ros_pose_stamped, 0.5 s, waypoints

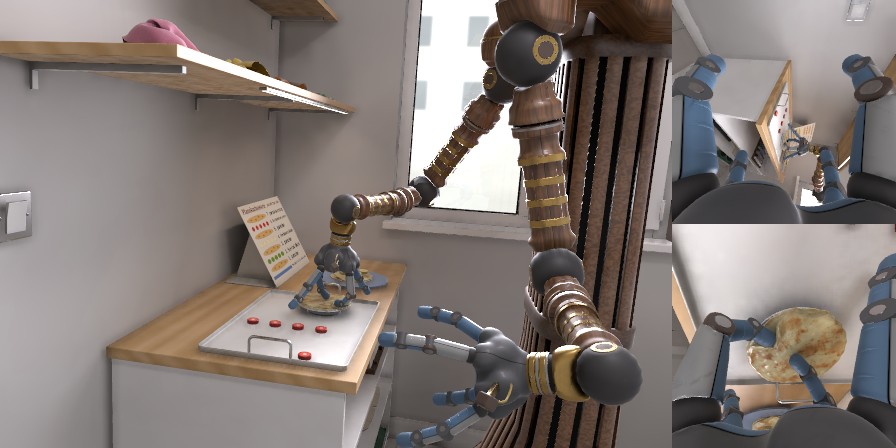R 522 -95 39, 11 -8 -99, 78 -61 14, 34, tips 0 -29 163, 140 0 162, 0 25 163, -141 0 162. L 239 561 143, 92 -31 -25, 39 62 67, 195, tips 0 110 179, 110 0 179, 0 -110 179, -110 0 179. Base. Camera 213 1417 512, 20 -97 -16, -98 -21 5
right_pose: {position: {x: 0.5218, y: -0.0950, z: 0.0393}, orientation: {x: 0.898, y: 0.435, z: 0.030, w: 0.062}}
right_gripper: {position: 0.0340}
right_thumb: {thumb_x: 0.0000, thumb_y: -0.0286, thumb_z: 0.1632}
right_index: {index_x: 0.1403, index_y: 0.0002, index_z: 0.1625}
right_middle: {middle_x: 0.0000, middle_y: 0.0250, middle_z: 0.1632}
right_ring: {ring_x: -0.1405, ring_y: 0.0000, ring_z: 0.1624}
left_pose: {position: {x: 0.2391, y: 0.5610, z: 0.1426}, orientation: {x: 0.412, y: 0.676, z: 0.136, w: 0.596}}
left_gripper: {position: 0.1954}
left_thumb: {thumb_x: 0.0000, thumb_y: 0.1097, thumb_z: 0.1789}
left_index: {index_x: 0.1097, index_y: 0.0000, index_z: 0.1789}
left_middle: {middle_x: -0.0004, middle_y: -0.1100, middle_z: 0.1788}
left_ring: {ring_x: -0.1098, ring_y: 0.0000, ring_z: 0.1788}
base: {forward: 0.0000, left: 0.0000, turn_left: 0.000}

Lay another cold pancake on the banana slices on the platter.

right_pose: {position: {x: 0.5186, y: -0.0931, z: 0.0383}, orientation: {x: 0.898, y: 0.435, z: 0.028, w: 0.055}}
right_gripper: {position: 0.0232}
right_thumb: {thumb_x: 0.0000, thumb_y: -0.0210, thumb_z: 0.1627}
right_index: {index_x: 0.1463, index_y: 0.0002, index_z: 0.1575}
right_middle: {middle_x: 0.0000, middle_y: 0.0206, middle_z: 0.1624}
right_ring: {ring_x: -0.1455, ring_y: 0.0000, ring_z: 0.1574}
left_pose: {position: {x: 0.2391, y: 0.5610, z: 0.1426}, orientation: {x: 0.411, y: 0.675, z: 0.137, w: 0.596}}
left_middle: {middle_x: 0.0000, middle_y: -0.1098, middle_z: 0.1788}
base: {forward: 0.0001, left: 0.0000, turn_left: 0.000}
